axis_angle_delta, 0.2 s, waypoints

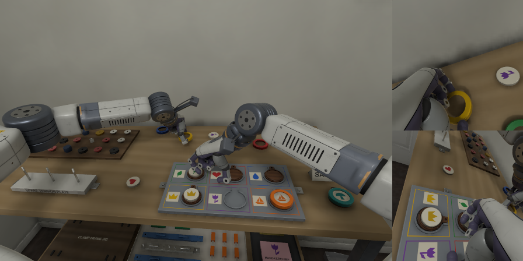R 501 -118 47, -10 4 -99, 31 95 1, 33, tips 16 14 109, 16 80 110, 6 44 72, -10 40 64, -22 40 56. L 733 22 18, 9 -25 -97, -94 -34 0, 32, tips 16 -14 109, 16 -80 109, 6 -44 69, -9 -40 62, -21 -40 56. Base. Camera 80 -226 458, 82 26 -51, 26 -96 -7

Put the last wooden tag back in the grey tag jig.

right position: 3.9 -2.6 0.0; rotation: 0.03 0.07 -1.00 16.0; gripper: 3.3; thumb: 0.0 0.0 0.0; index: 0.0 0.0 0.0; middle: 0.0 0.0 0.1; ring: 0.0 0.0 0.2; little: 0.0 0.0 0.1
left position: -2.7 -1.0 2.5; rotation: 0.05 -0.01 -1.00 3.7; gripper: 1.8; thumb: 0.0 -0.4 -0.1; index: 0.0 0.4 0.0; middle: 0.0 0.0 -0.2; ring: 0.0 -0.1 -0.1; little: 0.0 0.0 -0.1
